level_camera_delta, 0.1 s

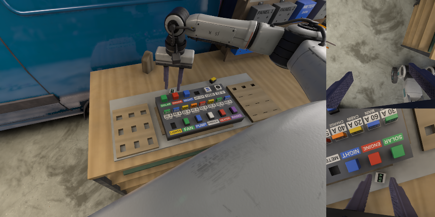R 40 447 449, 0 100 0, -98 0 18, 40. L -484 229 -14, 0 100 0, 77 0 64, 128. Base. Head -28 53. Camera 505, 0 80 60, 100 0 0

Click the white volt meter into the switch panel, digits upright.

R500519499 L500500500 B500500500 E500500
